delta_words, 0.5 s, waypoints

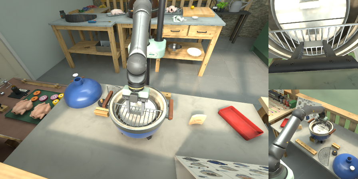R -14 464 350, -6 96 -26, 97 0 -24, 54. Base. Camera 644, -3 68 73, 100 4 0

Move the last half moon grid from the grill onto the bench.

R up 26 close 10
